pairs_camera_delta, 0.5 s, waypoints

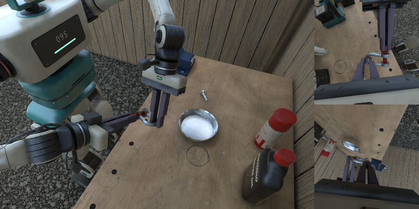R -84 41 596, 62 -19 76, -77 -32 55, 7. L -2 56 595, -14 90 42, -80 -36 49, 16. Camera 641, -1 -65 -76

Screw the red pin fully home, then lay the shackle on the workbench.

R: position x=+0 y=-1 z=+0 rotation rx=+37.5 ry=-11.5 rz=+46.3 grip=-7 | L: position x=+0 y=-1 z=+0 rotation rx=+0.0 ry=-0.2 rz=+0.1 grip=-16
